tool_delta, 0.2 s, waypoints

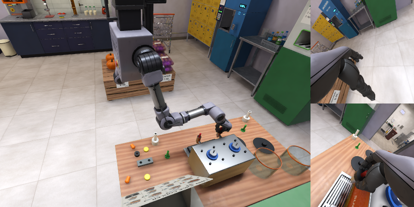R 487 836 726, -1 100 1, 95 1 31, 33, tips 15 23 124, 23 70 126, 5 71 126, -11 40 60, -27 38 55. L 73 745 1314, 0 100 0, -65 0 -76, 96, tips 15 12 123, 26 -105 124, 5 -106 125, -16 -106 122, -40 -102 103. Base. Camera 1038, 2 64 77, 100 -3 0

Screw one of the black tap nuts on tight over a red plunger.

R499500500499499559485t501514497i499493498m500491497r500501498l500501499 L501500500500500500500 B500500500
